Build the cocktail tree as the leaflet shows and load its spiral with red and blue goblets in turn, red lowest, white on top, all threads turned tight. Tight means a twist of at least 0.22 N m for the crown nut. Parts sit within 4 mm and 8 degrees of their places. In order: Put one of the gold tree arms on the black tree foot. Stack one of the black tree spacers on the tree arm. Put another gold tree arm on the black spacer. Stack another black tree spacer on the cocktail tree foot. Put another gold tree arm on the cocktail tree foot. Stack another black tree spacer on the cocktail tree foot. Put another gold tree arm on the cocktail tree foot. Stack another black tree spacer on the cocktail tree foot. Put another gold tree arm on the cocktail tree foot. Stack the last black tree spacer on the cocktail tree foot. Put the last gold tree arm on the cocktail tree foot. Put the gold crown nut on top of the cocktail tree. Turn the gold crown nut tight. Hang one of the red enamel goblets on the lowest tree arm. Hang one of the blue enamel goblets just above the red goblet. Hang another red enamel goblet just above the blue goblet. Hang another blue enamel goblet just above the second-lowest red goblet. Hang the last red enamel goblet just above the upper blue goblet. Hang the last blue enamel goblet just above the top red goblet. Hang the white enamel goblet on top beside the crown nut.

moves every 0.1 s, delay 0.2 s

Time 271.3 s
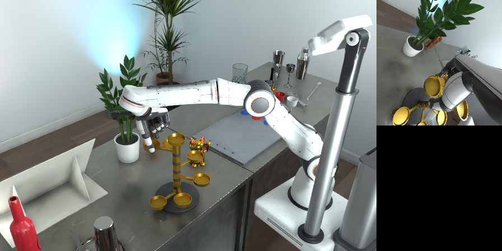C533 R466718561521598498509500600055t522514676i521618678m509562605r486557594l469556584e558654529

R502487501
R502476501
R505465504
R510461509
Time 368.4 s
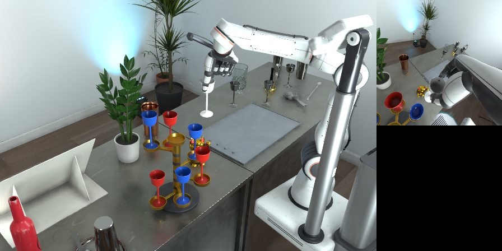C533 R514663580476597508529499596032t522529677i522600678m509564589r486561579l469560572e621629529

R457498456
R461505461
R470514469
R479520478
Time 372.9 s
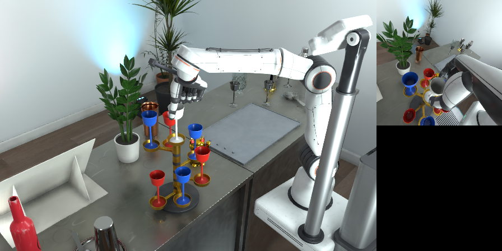C533 R489676553475597506528501596047t521519677i522613678m509562602r486558590l469557581e601631527

R501492500m500500501r500499502
R502483500
R509477499500499500500l500499501
R520476498500498500500
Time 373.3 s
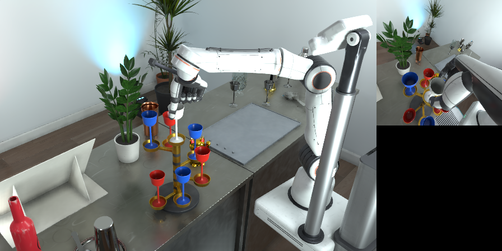C533 R489675553475597506529501596047t521519677i522613678m509562605r486558593l470556584e601631527

R533475500500497500500
R543476503500496500500l501500500
R548478507500495500500
R551479511500494500500
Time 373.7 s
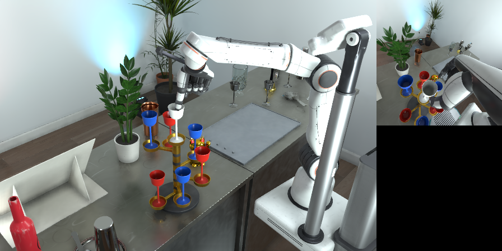C533 R499663553475597506525501597047t521519677i522613678m509562606r486557594l469555585e613629528

R550481515500494499500
R548483517500495499500
R542486517500496499500
R537489517500497499500
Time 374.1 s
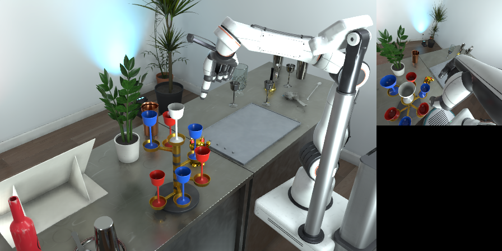C533 R518656557473596504517501599047t521519677i522613678m509562606r486557594l470555585e630630530

R529494514
R523498512
R513500508501500498500
R505500504
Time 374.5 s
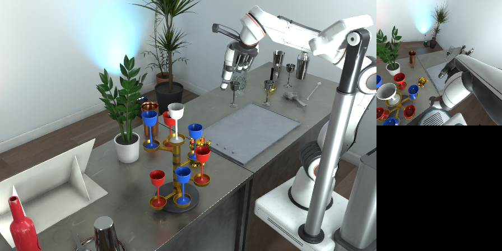C533 R534651563473596502512502599047t521519677i522613678m509562606r486557594l470555585e646633529

hold
hold
hold
hold
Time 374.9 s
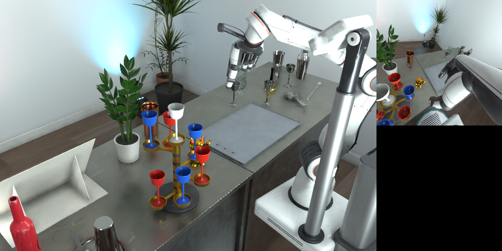C533 R538651565474597502512501599047t521519677i522613678m509562606r486557594l470555585e648634528

hold
hold
R500501500
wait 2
R501499501
